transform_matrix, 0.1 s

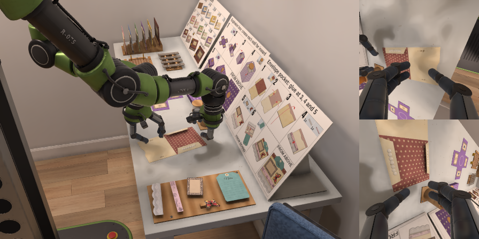R 536 66 842, -13 59 -80, -17 78 60, 36, tips 0 -27 145, 12 26 146, -12 26 146. L 359 34 860, 36 5 -93, -93 -5 -37, 36, tips 0 27 146, 12 -26 147, -12 -26 147. Base. Camera 258 -944 1609, 16 80 -57, 98 -21 -3
right matrix: -0.976 -0.172 -0.134 0.536 -0.218 0.780 0.587 0.066 0.004 0.602 -0.798 0.842; gripper: 0.036; thumb: 0.000 -0.027 0.145; index: 0.012 0.026 0.146; middle: -0.012 0.026 0.146
left matrix: 0.069 -0.929 0.365 0.359 -0.997 -0.054 0.050 0.034 -0.026 -0.367 -0.930 0.860; gripper: 0.036; thumb: 0.000 0.027 0.146; index: 0.012 -0.026 0.147; middle: -0.012 -0.026 0.147
base: 0.000 0.000 0.000

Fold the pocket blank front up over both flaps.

right matrix: -0.976 -0.172 -0.133 0.536 -0.218 0.780 0.587 0.066 0.003 0.602 -0.798 0.842; gripper: 0.037; thumb: 0.000 -0.028 0.145
left matrix: 0.206 -0.907 0.367 0.339 -0.979 -0.191 0.078 0.025 -0.001 -0.375 -0.927 0.837
